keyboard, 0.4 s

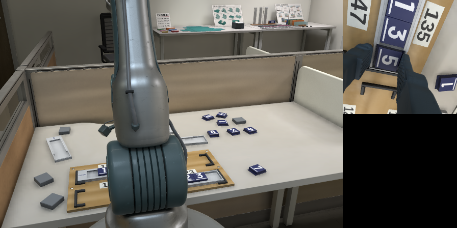R -131 501 839, -2 100 8, -24 -9 97, 44. Base. Camera 532, 0 38 93, 100 0 0

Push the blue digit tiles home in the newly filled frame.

> d38 r7 s7
